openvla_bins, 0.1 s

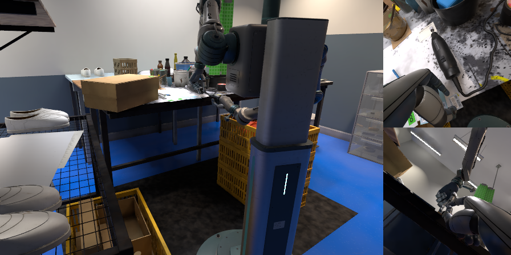R 128 -128 1380, -56 15 81, -24 -97 2, 0, tips 33 78 94, 29 110 116, 5 29 74, -8 26 69, -19 29 64. L 62 -219 1431, 31 95 -7, 62 -26 -74, 10, tips 15 -28 122, 15 -69 123, 6 -37 87, -9 -31 78, -18 -32 70. Camera 1083, 1 -95 -32

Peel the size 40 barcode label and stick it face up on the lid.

126 122 127 131 127 130 0 128 128 128 128 128 128 128 128 128 128 128 128 128 128 128 123 121 125 131 130 131 26 128 128 128 128 128 128 128 128 128 128 128 128 128 128 128
